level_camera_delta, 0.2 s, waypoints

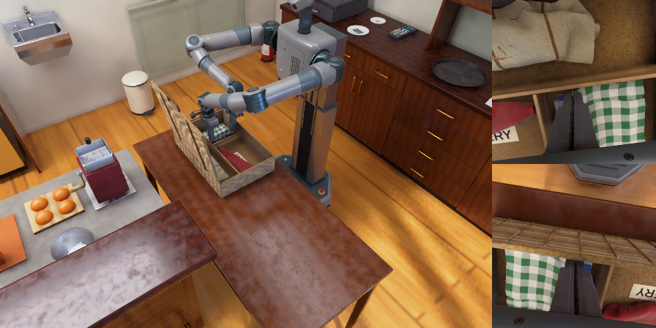R -98 1337 1593, -10 99 -6, 58 0 -82, 2. L -210 1339 1514, 2 100 1, -57 0 82, 2. Base. Camera 1403, -1 71 70, 100 1 0

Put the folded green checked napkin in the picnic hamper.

R502506497500500500501 L502506497500500500501 B500500500
